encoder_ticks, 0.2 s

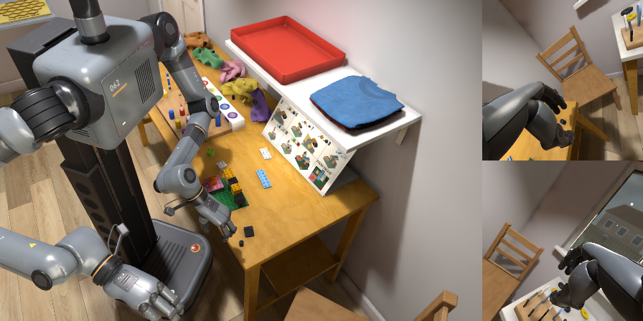R joints -50 53 32 129 -139 25 -153, 419 -413 298, 47 -6 -88, 87 -15 47, 44, tips 17 16 124, 26 77 125, 6 77 125, -13 40 67. L joints 23 12 -78 99 -12 -87 86, 391 -107 124, 0 -1 -100, -100 0 0, 44, tips 17 -16 123, 26 -77 124, 6 -77 124, -13 -40 66. Torso joints 772. Base. Camera 662 -617 1045, -24 65 -72, 93 36 1
1475,2650,2409,3519,462,2330,302,44,17,16,124,26,77,125,6,77,125,-13,40,67,2312,2182,1157,3179,1906,1053,3021,44,17,-16,123,26,-77,124,6,-77,124,-13,-40,66,772,0,0,2048

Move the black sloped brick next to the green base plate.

1475,2651,2409,3518,463,2329,302,45,17,16,124,27,77,125,6,77,125,-13,41,66,2289,2191,1186,3142,1888,1052,3074,44,17,-16,123,27,-77,124,6,-77,124,-13,-40,66,772,0,0,2048
